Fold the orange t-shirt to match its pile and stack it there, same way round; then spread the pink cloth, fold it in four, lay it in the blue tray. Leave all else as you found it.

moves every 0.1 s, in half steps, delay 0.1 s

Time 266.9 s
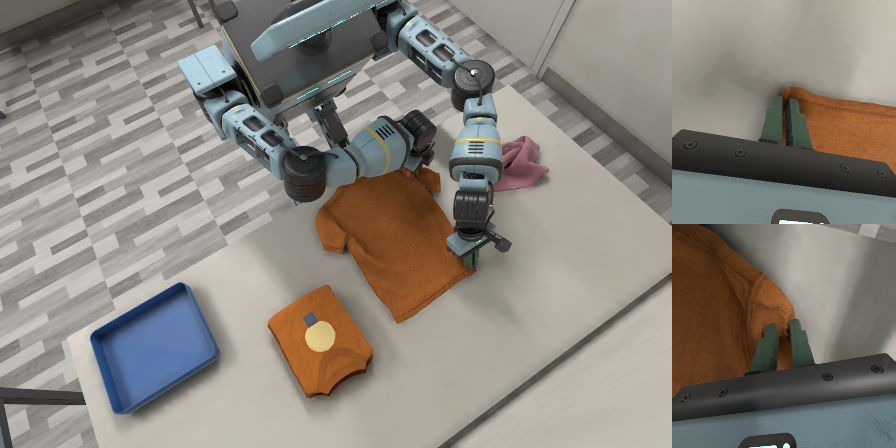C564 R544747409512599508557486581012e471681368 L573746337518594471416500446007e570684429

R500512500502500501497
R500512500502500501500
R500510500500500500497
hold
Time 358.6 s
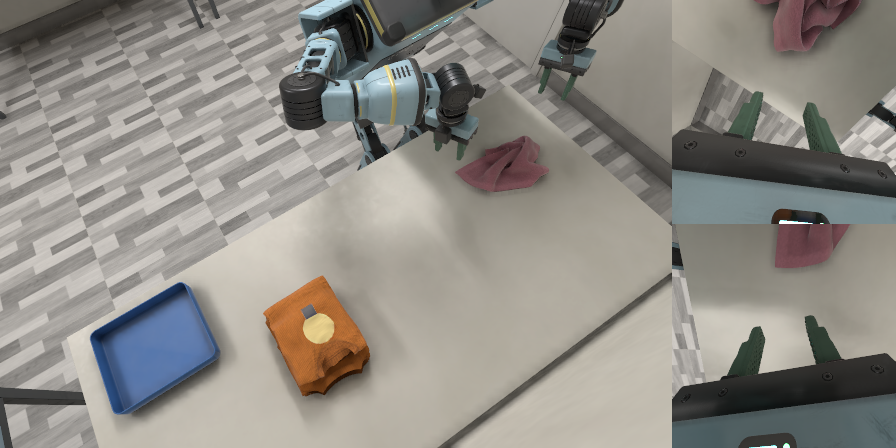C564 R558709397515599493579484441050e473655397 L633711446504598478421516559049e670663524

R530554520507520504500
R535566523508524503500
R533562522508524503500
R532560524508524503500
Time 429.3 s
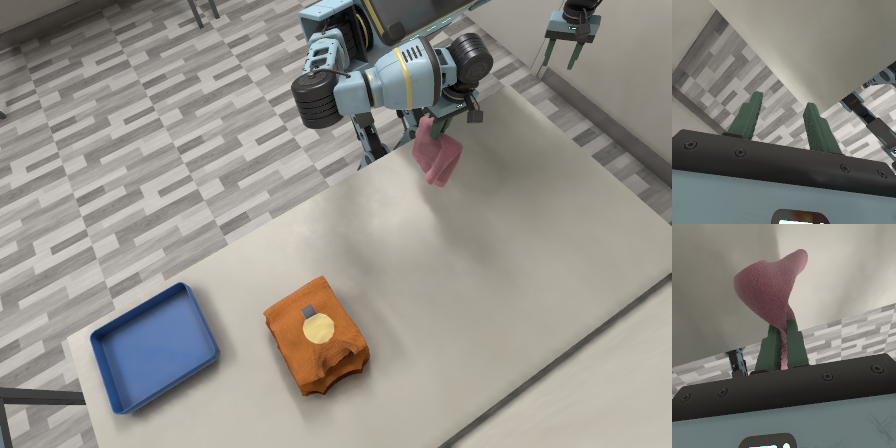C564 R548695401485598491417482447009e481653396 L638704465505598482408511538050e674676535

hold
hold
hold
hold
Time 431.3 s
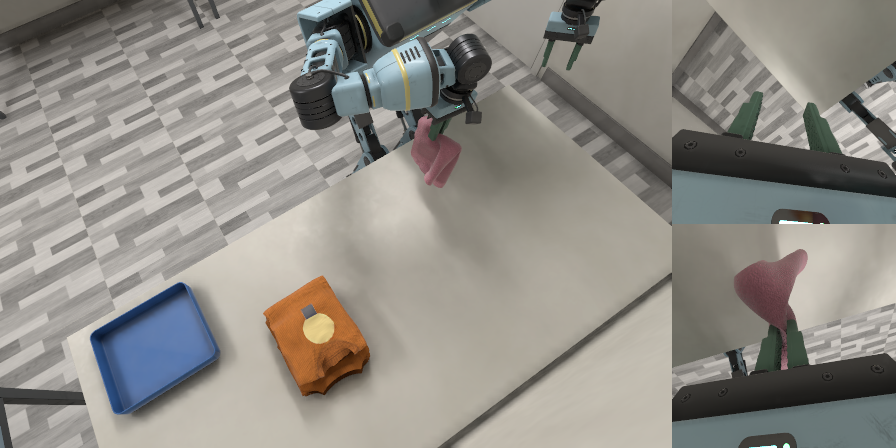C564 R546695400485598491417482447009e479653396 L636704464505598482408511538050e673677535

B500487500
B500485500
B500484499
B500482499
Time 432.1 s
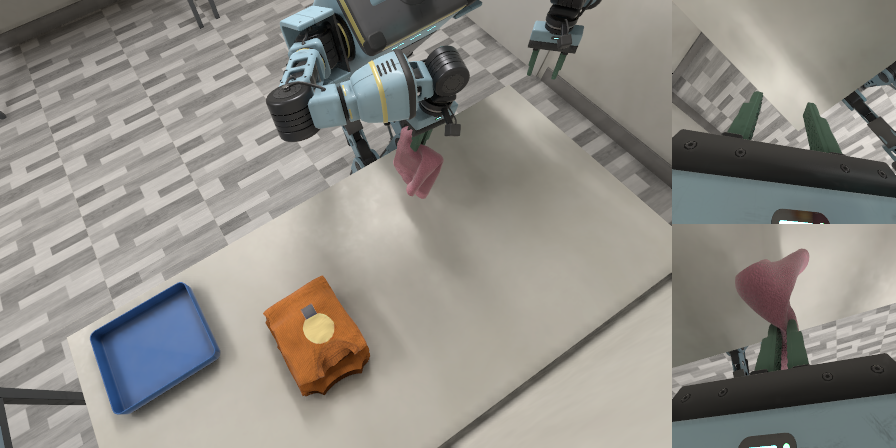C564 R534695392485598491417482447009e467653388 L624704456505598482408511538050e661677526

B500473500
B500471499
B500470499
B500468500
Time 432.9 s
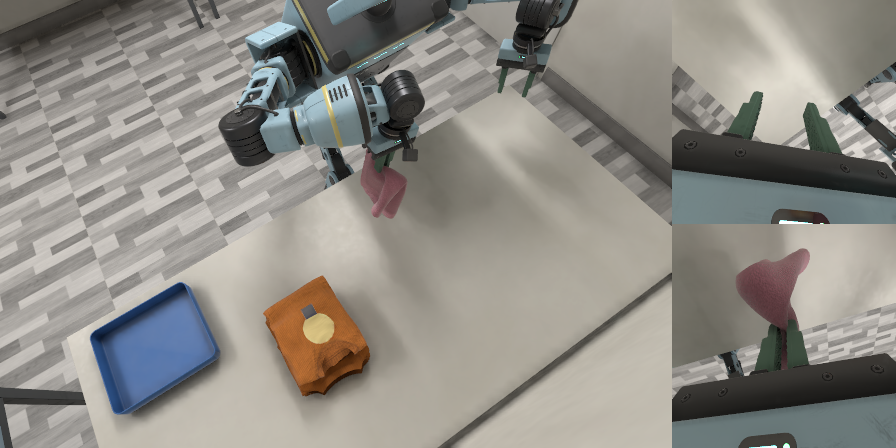C564 R512695378485598491417482447009e445653373 L602704441505598482408511538050e639677512

B500463500
B500462499
B500462499
B500461500
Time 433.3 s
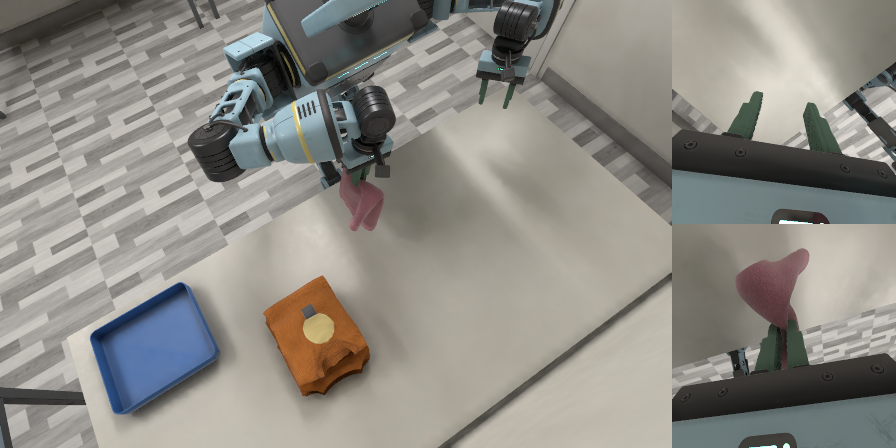C564 R498695369485598491417482448009e431653365 L588704432505598482408511538050e625677502

B500461500
B500461499
B500460499
B500460500
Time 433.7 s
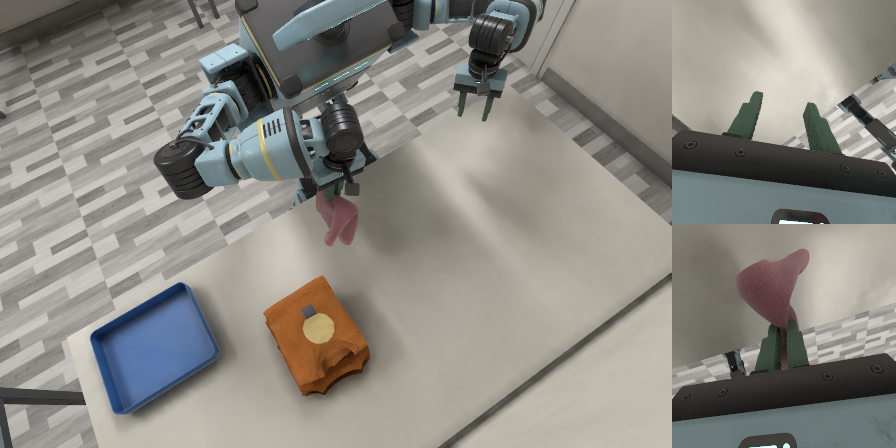C564 R483695359485598491417482448009e416653355 L573704423505598482408511538050e610677493

B500460500
B500461499
B500461499
B500461500
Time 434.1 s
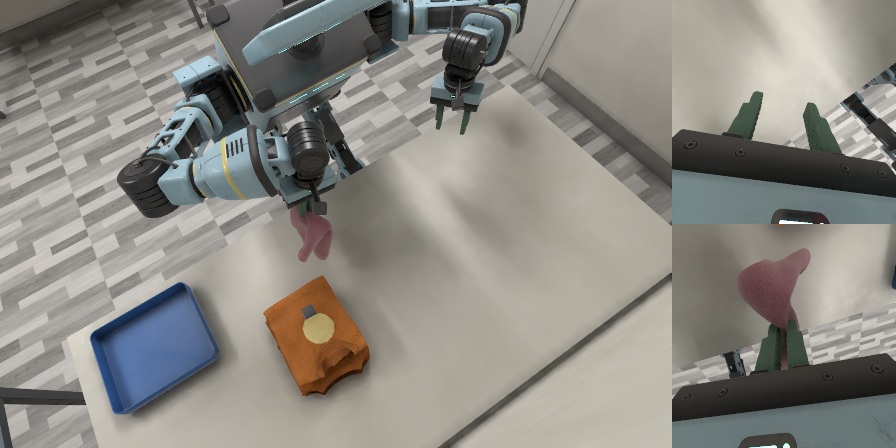C564 R468695350485598491417482448009e401653346 L558704413505598482408511539050e596677483

B500462500
B500462499
B500463499
B500464500
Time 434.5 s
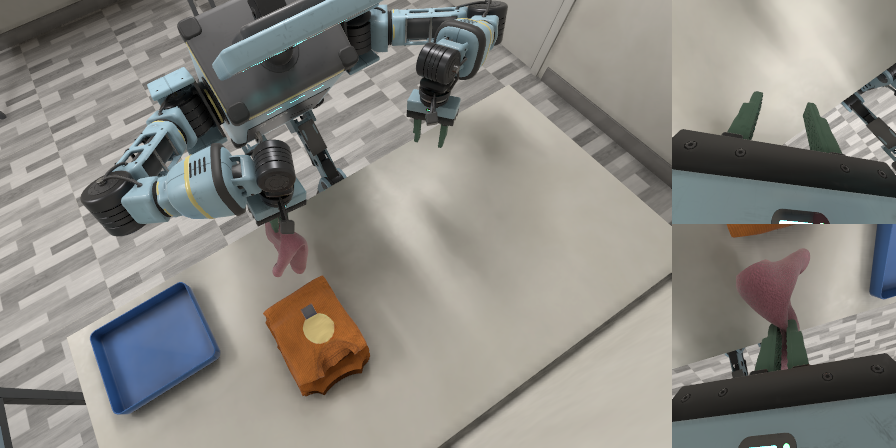C564 R453695341485598491416482448009e386653337 L544704403504598482408511539050e581677473

B500465500
B500466499
B500467499
B500468500
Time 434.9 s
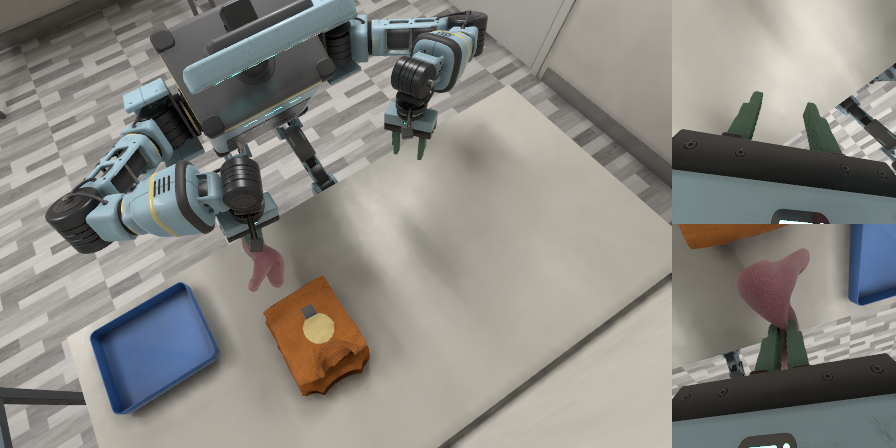C564 R440695332485598491416482448009e373654328 L530704395504598482409511539050e568677465

B500470500
B500472500
B500473500
B500474499
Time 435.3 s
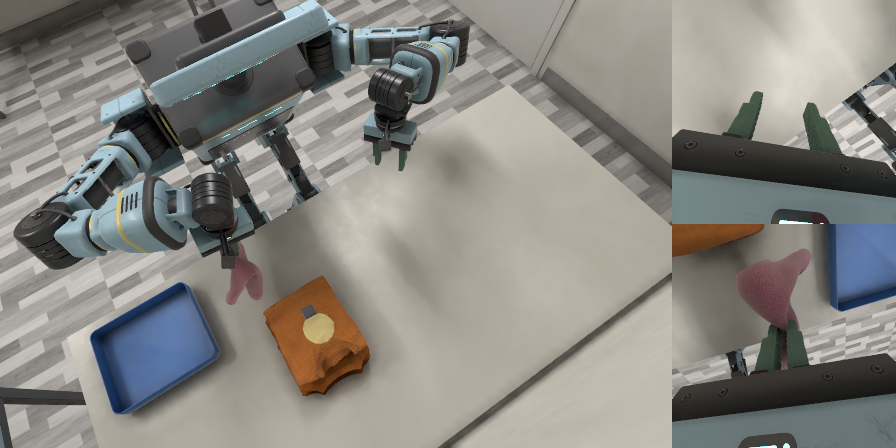C564 R428695325485598491416483448009e361654321 L519704387505598482409511539050e557677457

B500476499
B500478500
B500480500
B500481500
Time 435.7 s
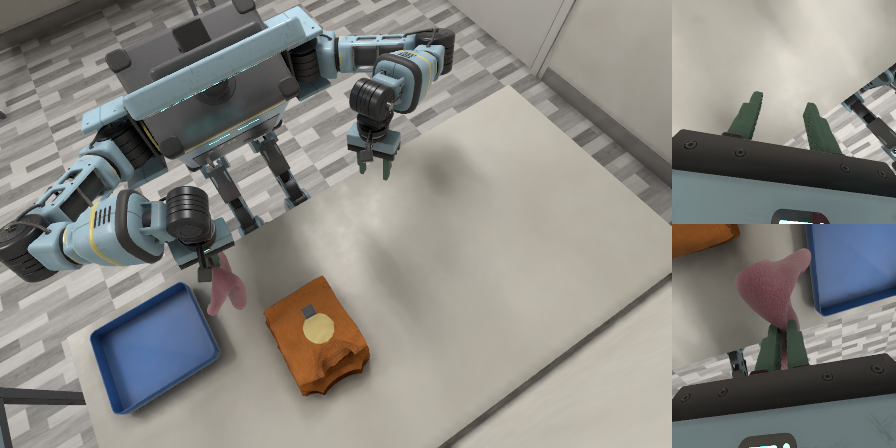C564 R419695319485598491416483448009e352654315 L510704381504598482409511539050e547677451

B500483500
B500485500
B500488500
B500490500
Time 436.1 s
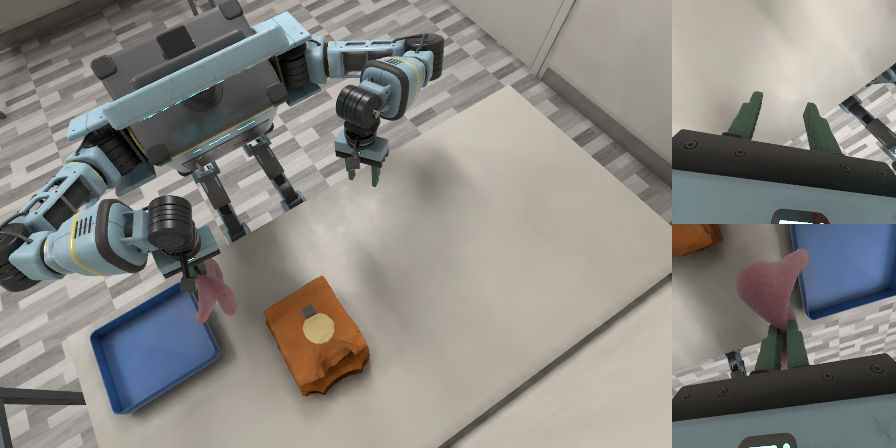C564 R413695315485598491416483448009e345654311 L503704377505598482409511539050e541677447

B500492500
B500494499
B500496499
hold
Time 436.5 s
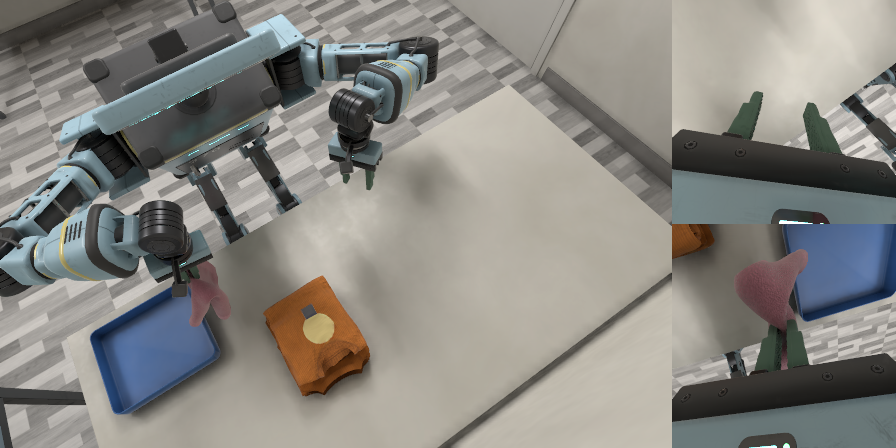C564 R409695313485598491416483448009e342654309 L500704375504598482409511539050e538676445

hold
hold
E499500
E486500
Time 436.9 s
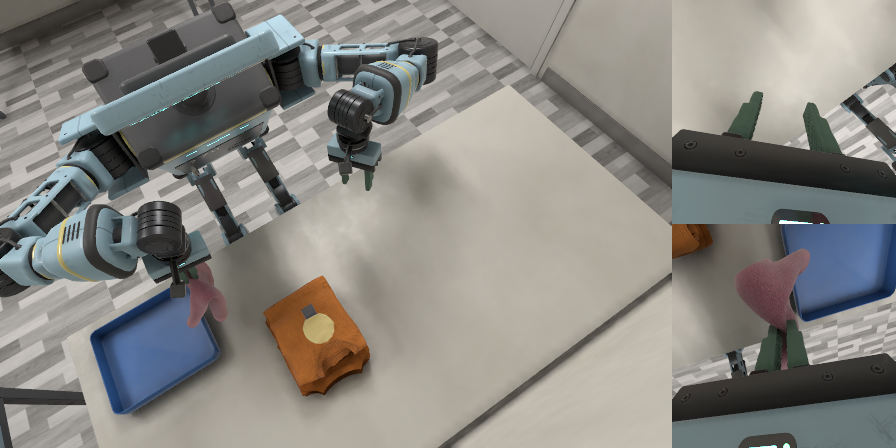C564 R409695313485598491416482448009e342654309 L500704375504598482409511539050e538676445

E459502
E426504
E398505
E385506
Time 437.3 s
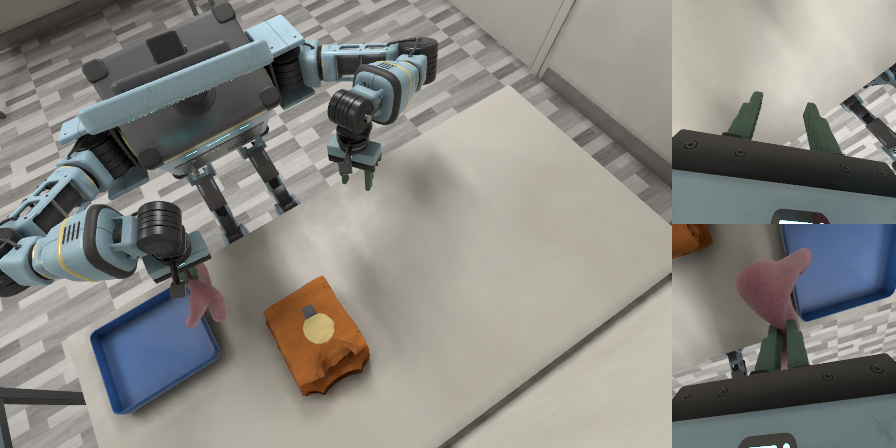C564 R409695313485598491416482448009e342654309 L500704375504598482409511539050e538677445

E390505
E413504
E448502
hold
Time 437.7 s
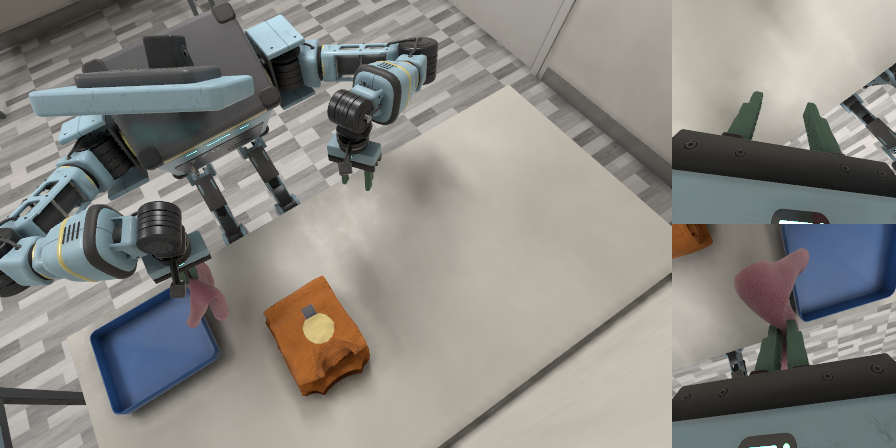C564 R409695313485598491416482448009e342654309 L500704375504598482409511539050e538677445

hold
hold
hold
hold
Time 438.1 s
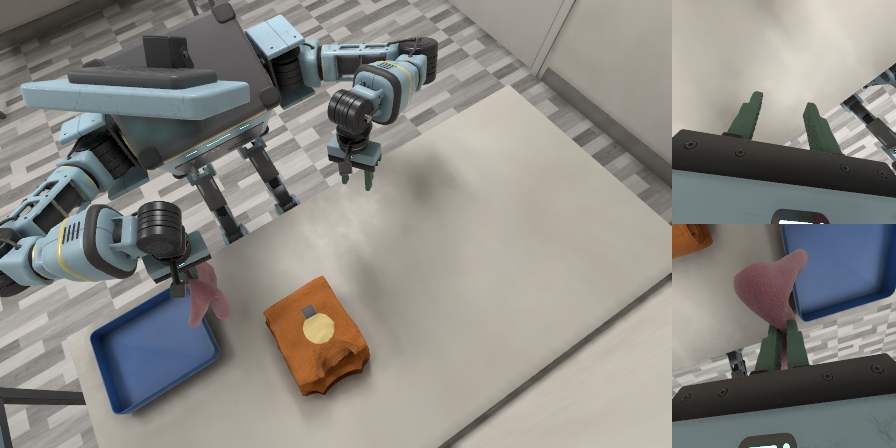C564 R409695313485598491416482448009e342654309 L500704375504598482409511539050e538677445

hold
hold
hold
hold
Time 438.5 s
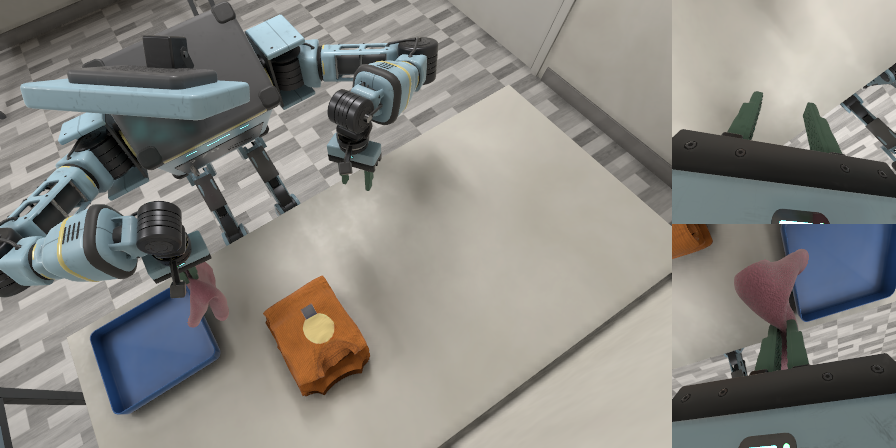C564 R409695313485598491416482448009e342654309 L500704375504598482409511539050e538677445

hold
hold
hold
hold
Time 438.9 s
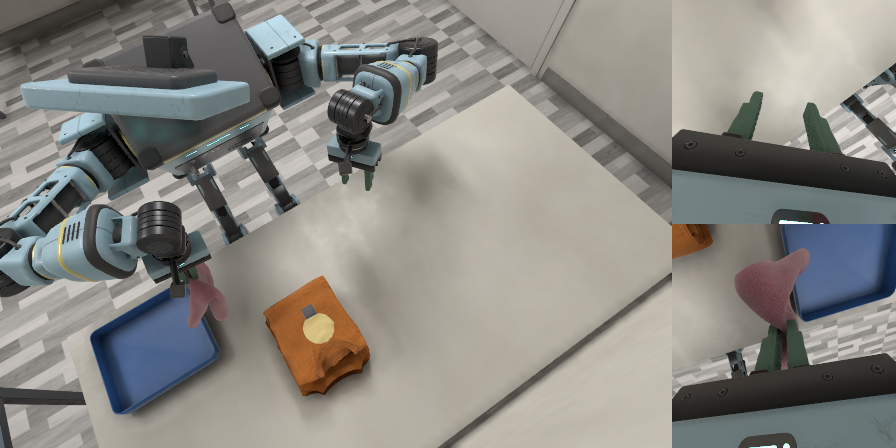C564 R409695313485598491416482448009e342654309 L500704375504598482409511539050e538677445

hold
R484498486
R468498470500498500500
R461498463
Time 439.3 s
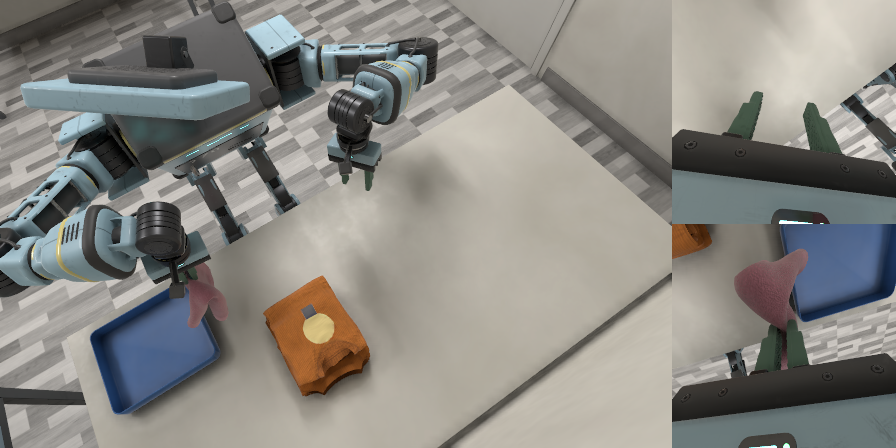C564 R408695311485598491416482448009e340654309 L500704375504598482409511539050e538677445

R461498465
R463498467500498500500
R463498465
R463496465500498500500
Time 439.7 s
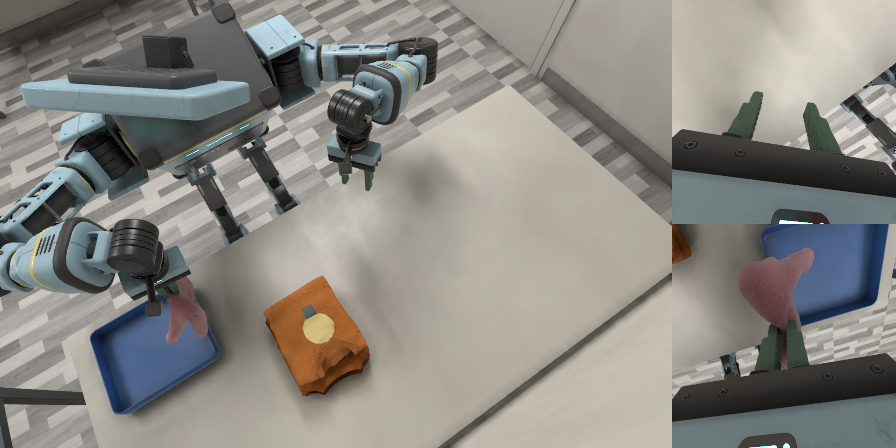C564 R399695304485598491417483448009e332657309 L500704375504598482409511539050e538677445

R461496465
R461498467e467504508
R461500467498498500500
R462502469498498502500
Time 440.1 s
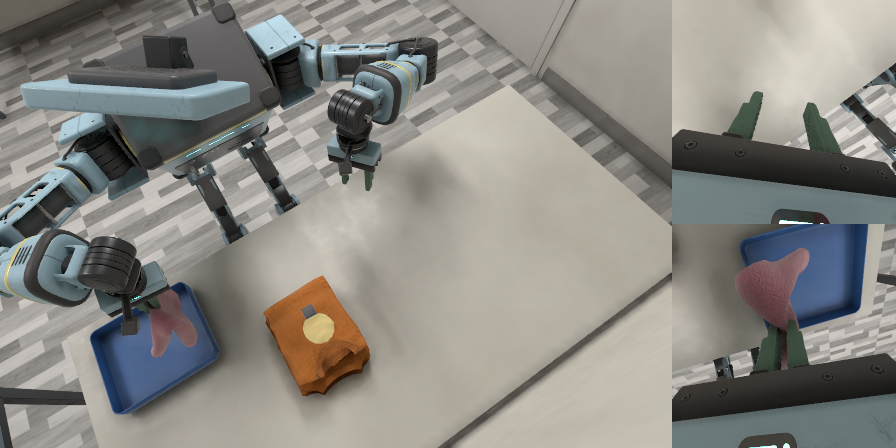C564 R390694296485599491417483447009e324659311 L500704375504598482409511539050e538677445

R458508471498498502500
R458510471498498502500
R456508472499500504500
R458506471499500504500
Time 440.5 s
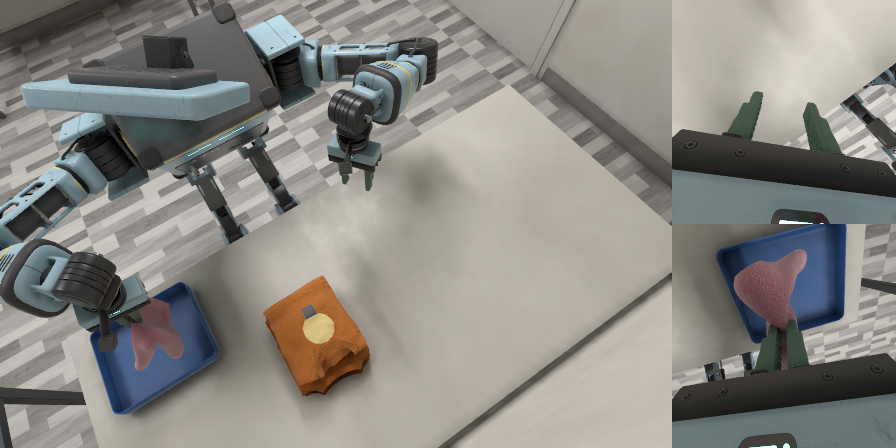C564 R381695289484598490417481447009e318662312 L500704375504598482409511539050e538677445

R458508473496498503500
R458508471496498503500
R458508471499500504500
R458508471499500504500e475506511
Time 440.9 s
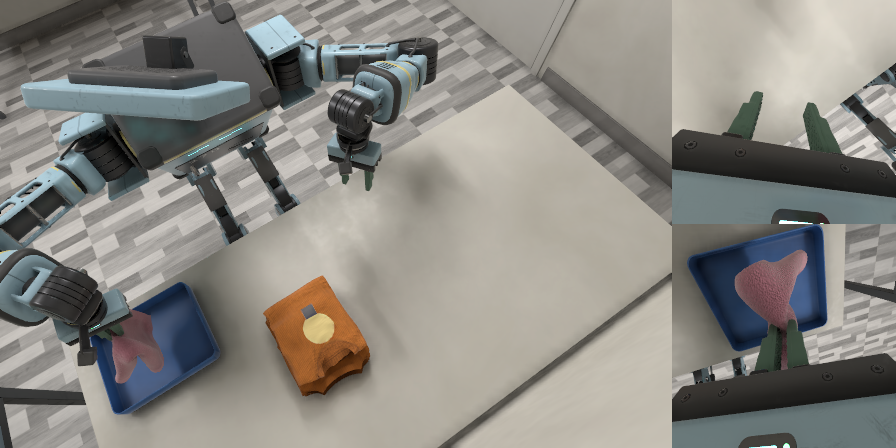C564 R371697283482598488418478447009e311665314 L500704375504598482409511539050e538677445

R458510473497498504500e474504514
R462516475497498504500
R467528478495500507500
R469536480493500509500
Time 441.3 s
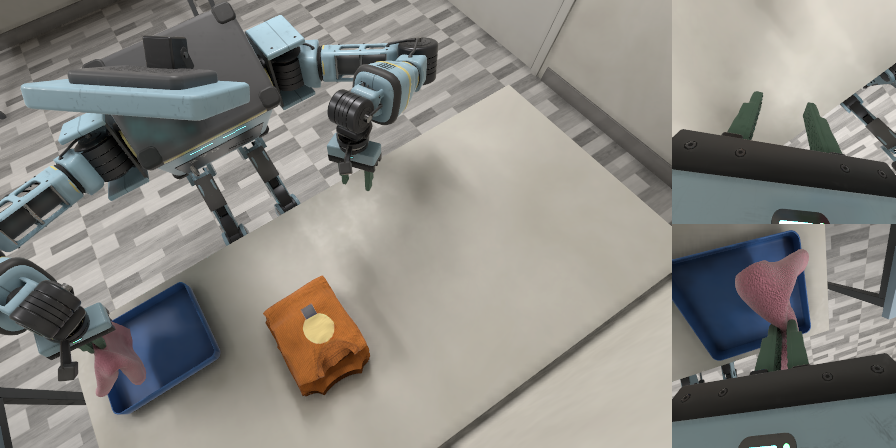C564 R362700277479597487419475447009e307666316 L500704375504598482409511539050e538677445

R474536483495500509500
R485522490497500504500
hold
R500500500
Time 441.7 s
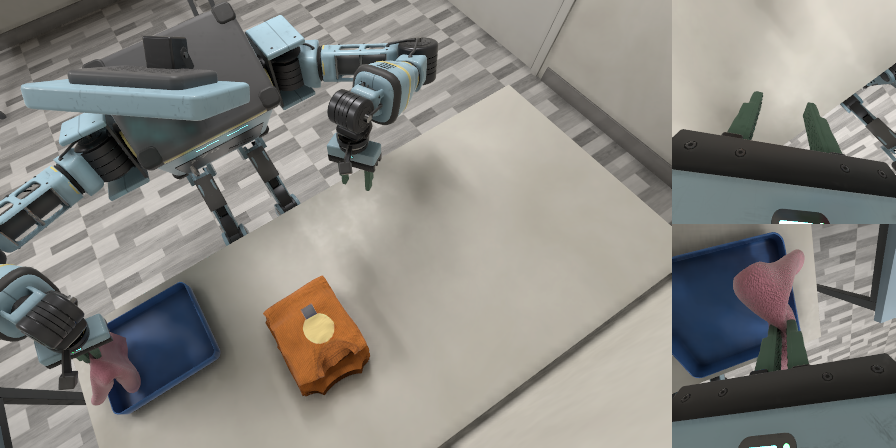C564 R357707274474595484420469449009e304670317 L500704375504598482409511539050e538677445

hold
hold
hold
hold
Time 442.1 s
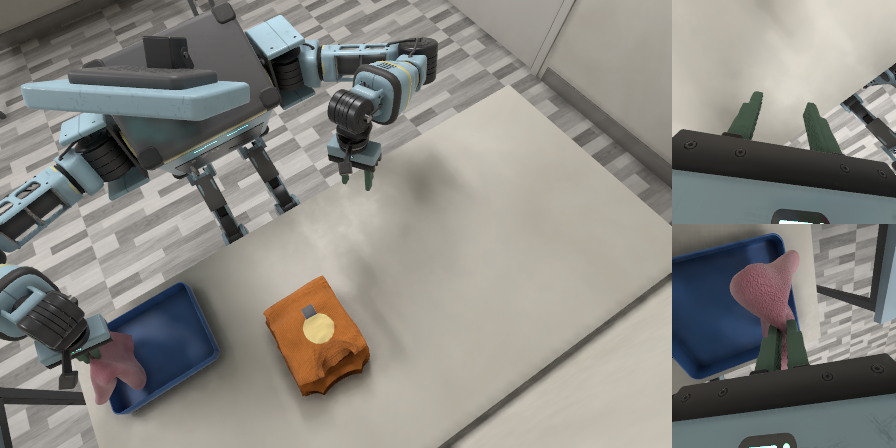C564 R357707274474595483420469449009e304670317 L500704375504598482409511539050e538677445

hold
hold
hold
hold
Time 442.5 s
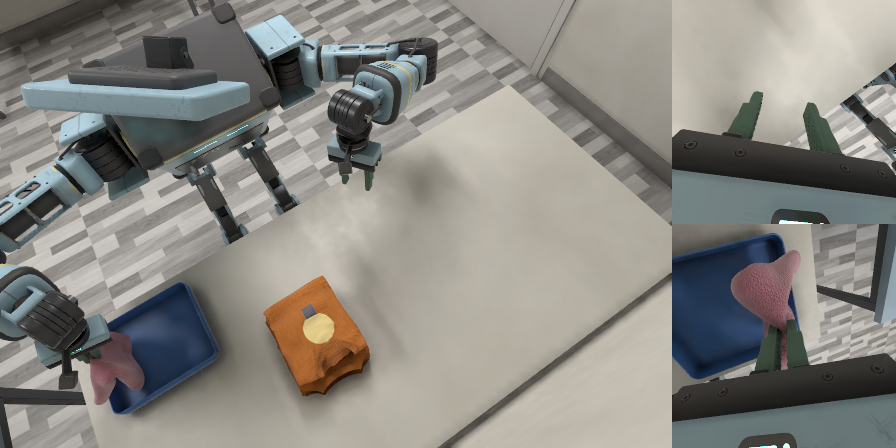C564 R357707274474595483420469449009e304670317 L500704375504598482409511539050e538677445

hold
hold
hold
hold
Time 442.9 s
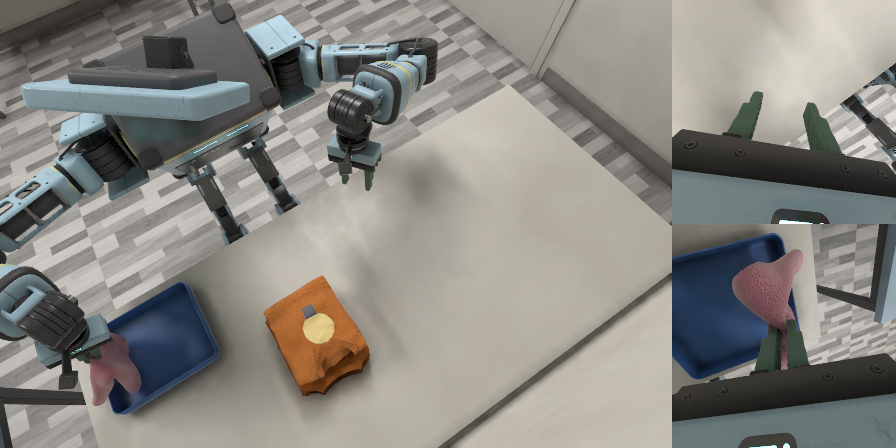C564 R357707274474595483420469449009e304670317 L500704375504598482409511539050e538677445

hold
hold
hold
hold
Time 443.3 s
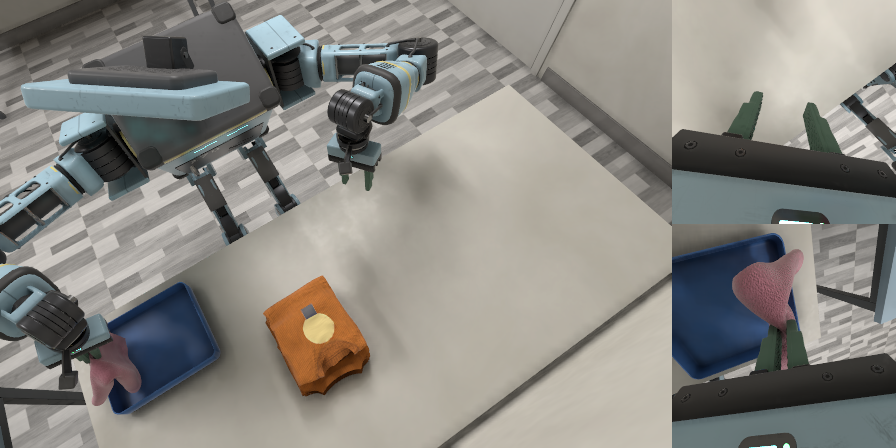C564 R357707274474595483420469449009e304670317 L500704375504598482409511539050e538677445

hold
hold
hold
hold
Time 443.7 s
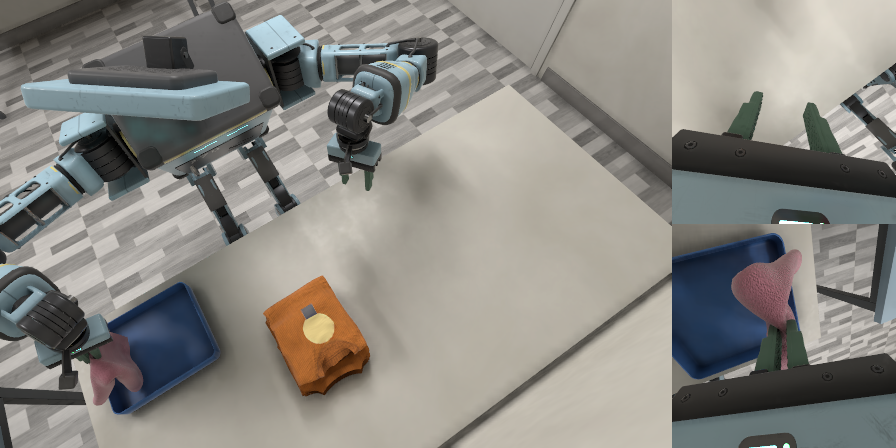C564 R357707274474595483420469449009e304670317 L500704375504598482409511539050e538677445

R509510507498500502500
R520520511499500504500
R522524515499500504500
R522524515499500504500
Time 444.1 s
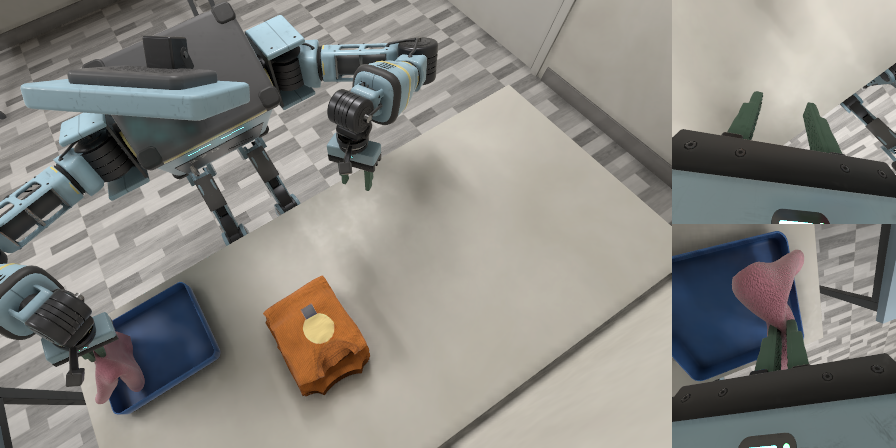C564 R359709275473595483420468449009e305670317 L500704375504598482409511539050e538677445

R522524515
R522522515
R520524515
R520524513
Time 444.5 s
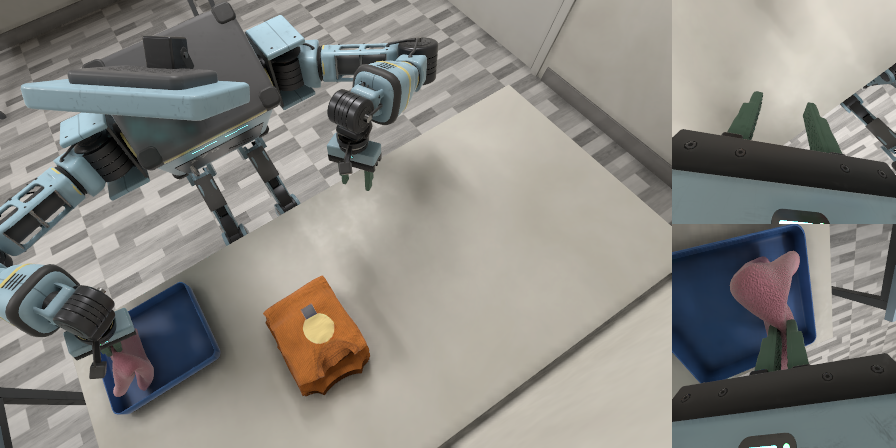C564 R364714278471594482421466449009e308671315 L500704375504598482409511539050e538677445

R522524513
R522526513
R520526513
R520526515e517500492
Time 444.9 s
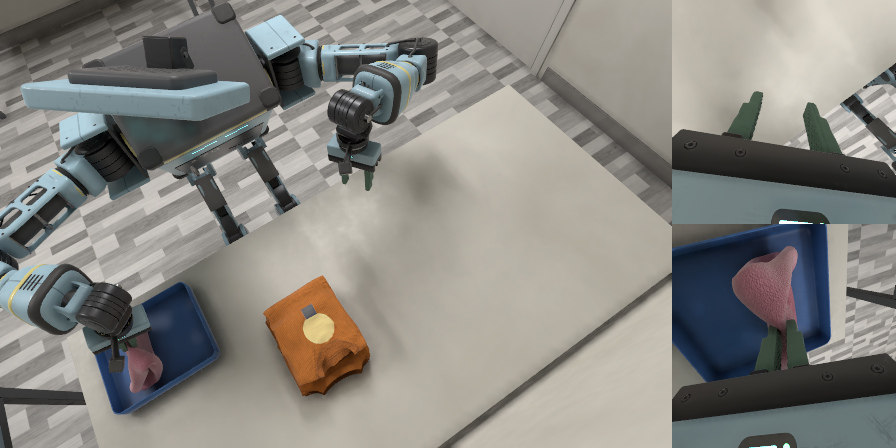C564 R369720281472594482421466449009e311672313 L500704375504598482409511539050e538677445

R520526515e513496494
R520526513e513504492
R520528511502500498500e509508495
R520528511503500496500e507506495
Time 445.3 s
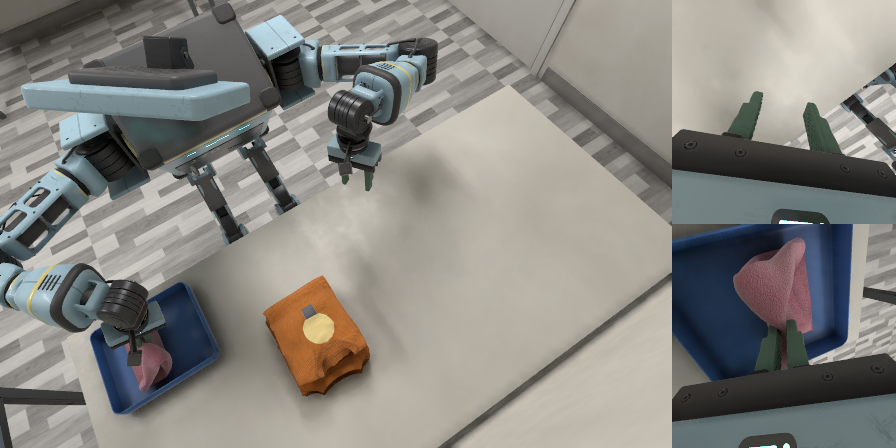C564 R373726285471594482421466449009e314673311 L500704375504598482409511539050e538676445

R518530514503500496500
R522526513501500496500
R518530514503500496500
R520528511503498496500
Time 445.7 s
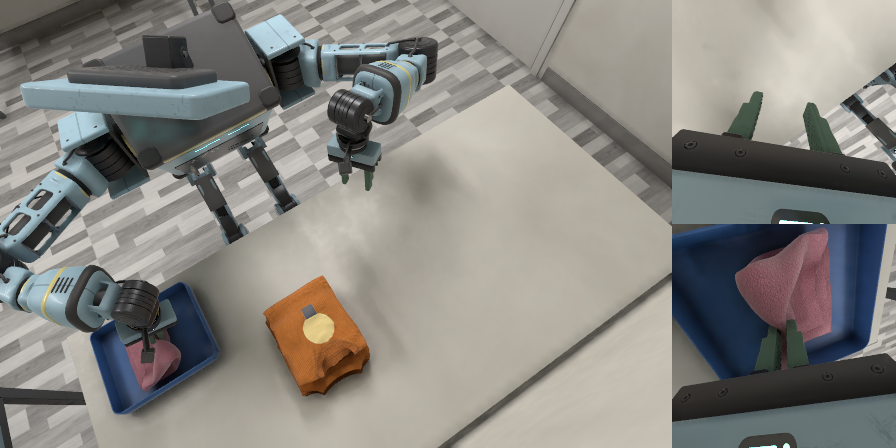C564 R378732287475595484419470449009e316675310 L500704375504598482409511539050e538676445

R518530514503500494500
R518530514505500493500
R518530512505500491500
R517528510505500491500
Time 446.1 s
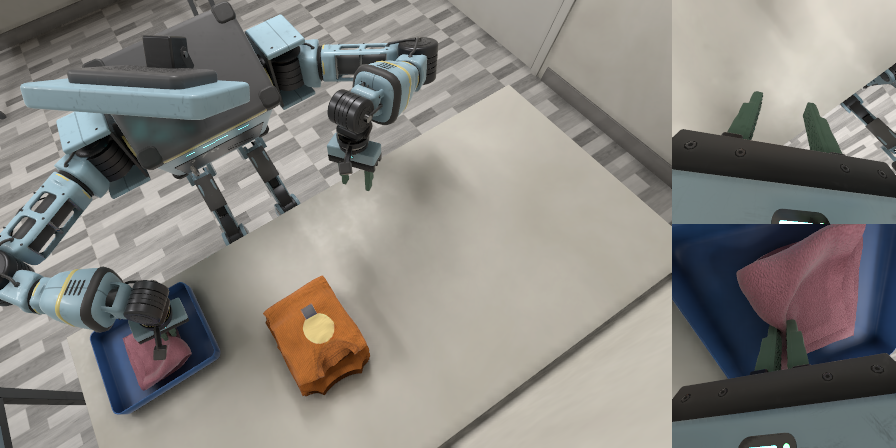C564 R382739290479597486419475448009e318677309 L500704375504598482409511539050e538676445

R511518507
hold
hold
hold
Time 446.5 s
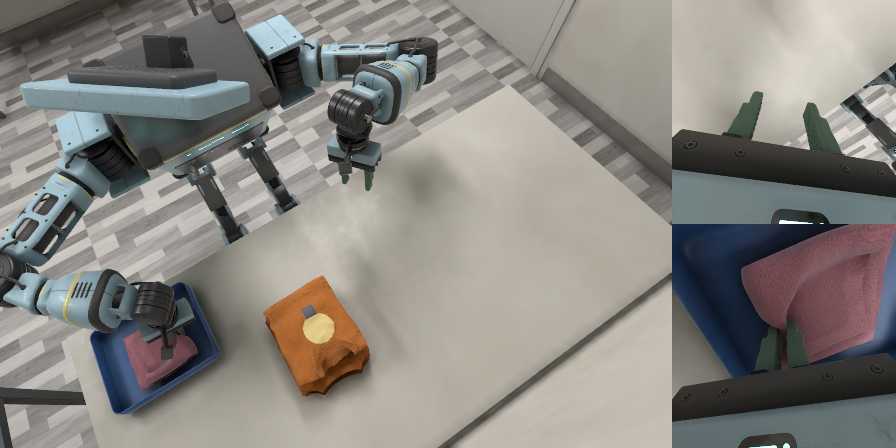C564 R384743291482598488418478447009e319679309 L500704375504598482409511539050e538676445

R504500503502500500532
R509500507
R511502507
R509502507
R509500507
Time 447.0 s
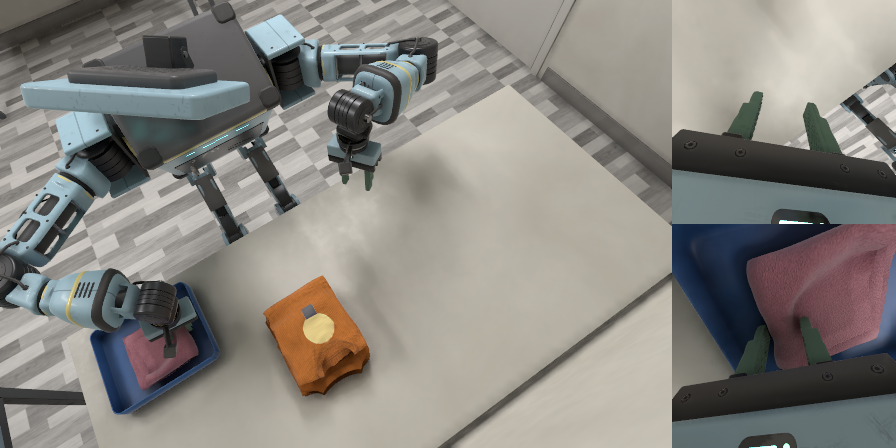C564 R386743292482598489418479447041e320679308 L500704375504598482409511539050e538676445

R509500507
R506500503
hold
hold
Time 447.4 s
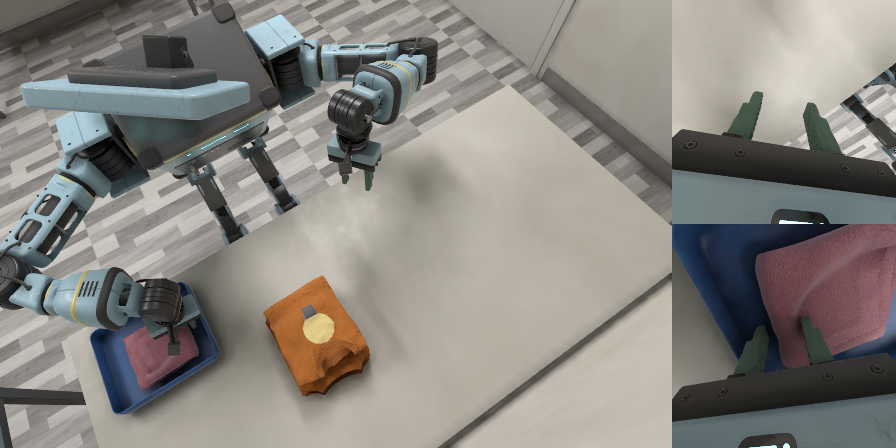C564 R387743294482598489418479447041e321679308 L500704375504598482409511539050e538676445

hold
R504476503
R509450505500500498500e502474502 Le500500498
R509440505502500498500
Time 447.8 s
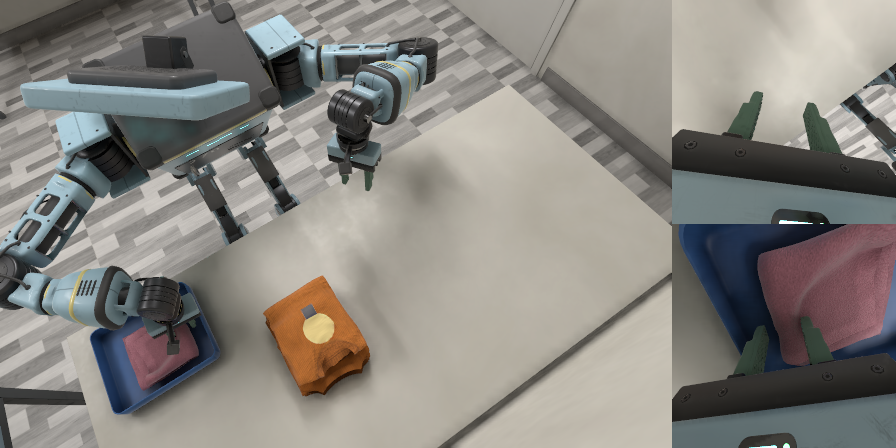C564 R388739294483598489418479447041e322678308 L500704375504598482409511539050e538676445

R507442505502500498500
R507444505503500496500
R507444507503500494500
R506444511503500496500
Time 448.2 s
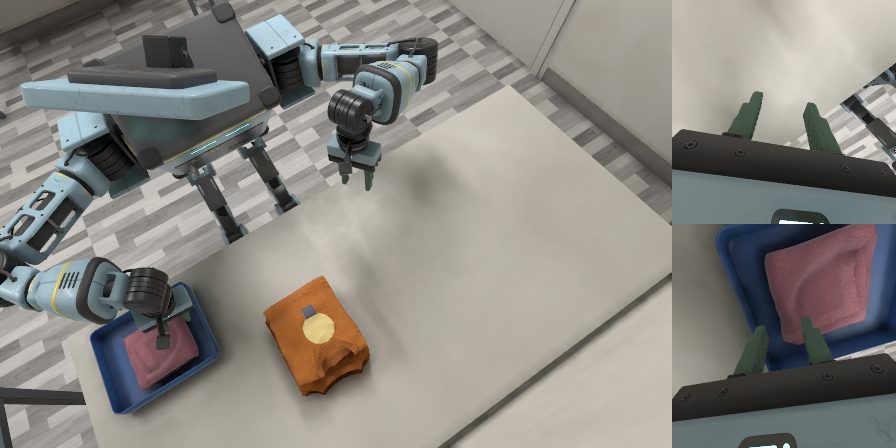C564 R390726295486599491417483447041e321673308 L500704375504598482409511539050e538677445

R506444515503500496500
R506444515505500493500
R506448513505500493500e497474506
R503468508e503480504
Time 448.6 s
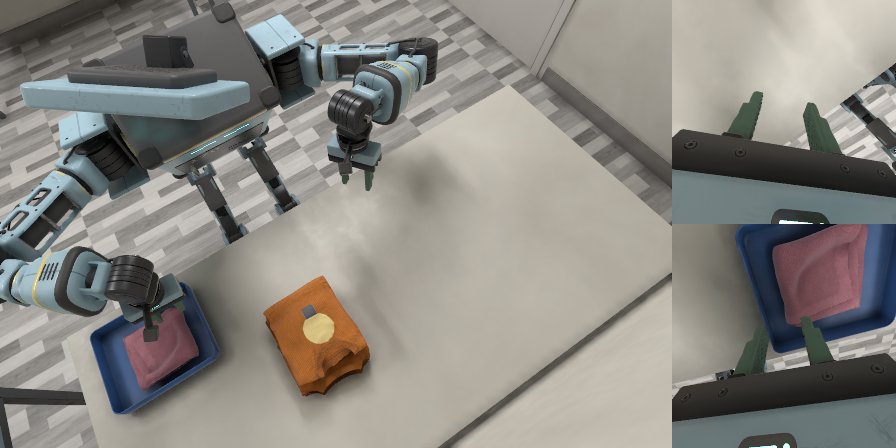C564 R391714298491599494416489447041e321669309 L500704375504598482409511539050e538677445

hold
hold
hold
hold
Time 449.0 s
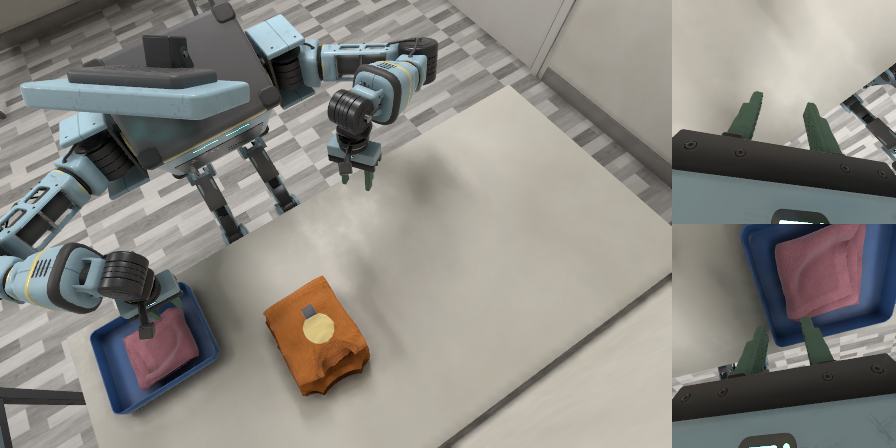C564 R392711299491599494416490447041e321667310 L500704375504598482409511539050e538677445

hold
R491506495502484500504
R483510490502470498500
R478512489504466497500
R479510491504466497500
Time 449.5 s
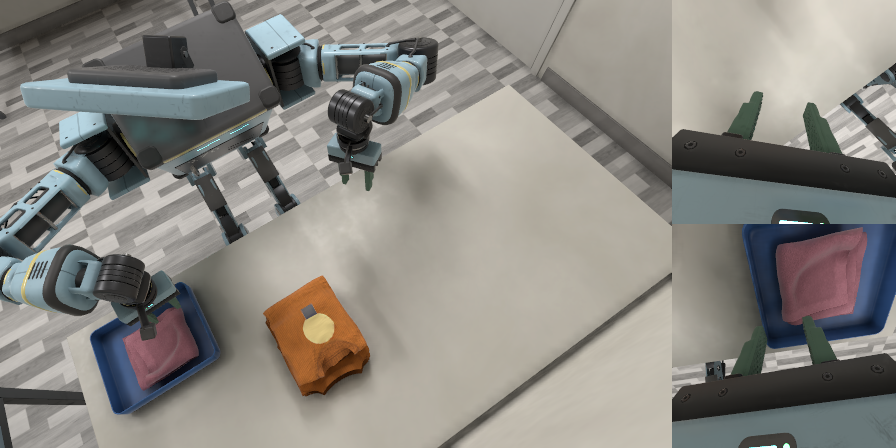C564 R389713298493600494425491435045e318668310 L500704375504598482409511539050e538677445

R481512490504466497500
R481512490502466498500
R478510489502466498500
R481510490504466497500
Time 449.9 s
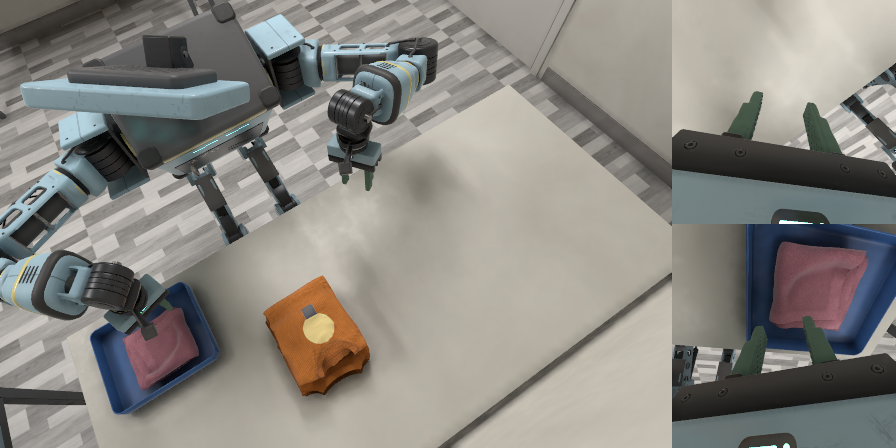C564 R385715296495600495444493417045e313671312 L500704375504598482409511539050e538677445

R481512490504466497500
R479512491504466497500
R479510491504466497500
R480510489502466498500
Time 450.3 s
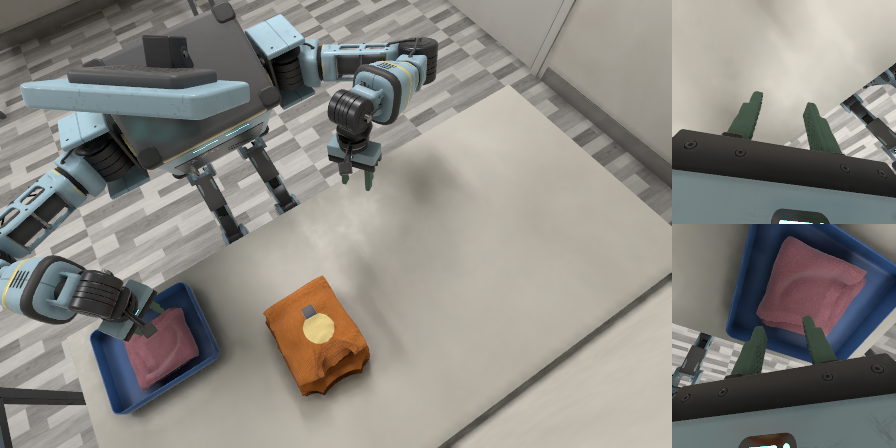C564 R380718294498600497468497405045e308674314 L500704375504598482409511539050e538677445

R480512489502466498500e485502510
R481512490504466499500
R479512491504466499500
R479512491502466498500
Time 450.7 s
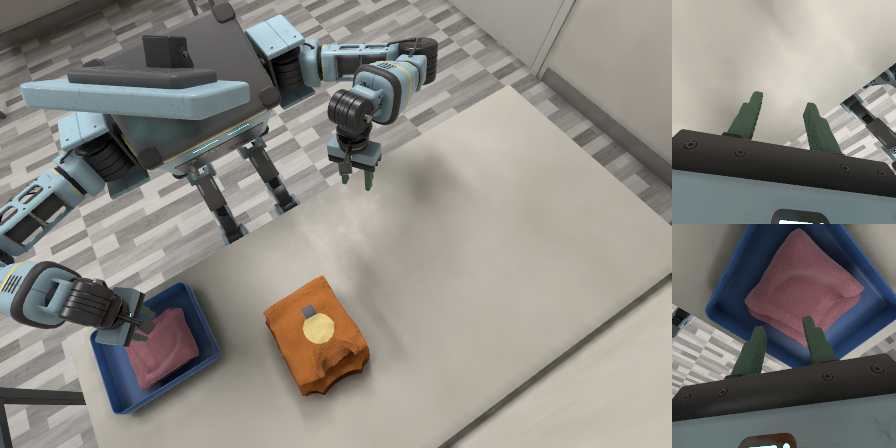C564 R375720291499600499494499400045e304675316 L500704375504598482409511539050e538677445

R481516490500466498500
R483520490500464500500
R481522490500466500500
R481522490500466500500
